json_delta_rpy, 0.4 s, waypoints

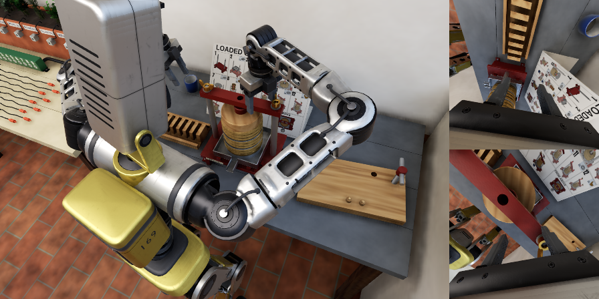R 423 -67 338, -1 0 -100, 94 -34 -1, 70. L 452 283 271, 6 -34 -94, 99 17 0, 56. Base. Camera -130 -393 999, 44 39 -81, 56 -82 -9

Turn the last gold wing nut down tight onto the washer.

{"right": {"position": {"x": 7.2, "y": -39.5, "z": 0.1}, "rotation": {"roll": -0.2, "pitch": -0.4, "yaw": -0.1}, "grip": 0.64}, "left": {"position": {"x": 0.1, "y": -0.4, "z": 0.0}, "rotation": {"roll": -0.2, "pitch": -0.1, "yaw": 0.1}}, "base": {"forward": 0.1, "left": 0.1, "turn_left": 0.0}}
